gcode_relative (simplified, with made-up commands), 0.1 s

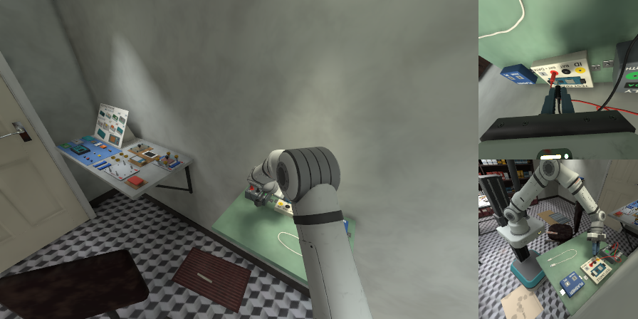R 670 150 100, 40 -57 -72, 60 76 -27, 10. Base. Camera 8 191 696, 82 23 -53, 28 -96 1

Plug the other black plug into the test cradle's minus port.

G91 G1 X4.0 Y-1.9 Z-3.1 A2.3 B-2.9 C-1.7 S0.5
